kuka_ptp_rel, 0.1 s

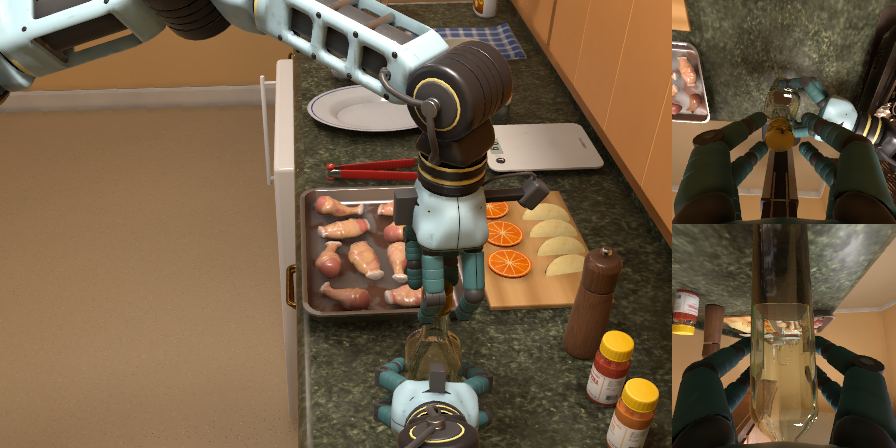R joints 74 28 -98 70 -33 35 8, 570 25 156, 13 86 -50, -99 14 -1, 54, tips 19 -36 130, 19 34 131, -19 34 131, -19 -36 131. L joints 114 1 -123 54 -51 80 -43, 569 25 288, 0 0 -100, 7 -100 0, 35, tips 19 25 131, 19 -25 131, -19 -26 131, -19 25 131. Torso joints 872. Camera 441 -542 797, 4 80 -59, 100 -5 -1

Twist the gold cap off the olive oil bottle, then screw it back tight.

R: GRIP(39.3)
L: PTP_REL {A1 0.00, A2 -0.02, A3 0.03, A4 -0.08, A5 0.00, A6 0.06, A7 -0.03}
L: GRIP(35.3)
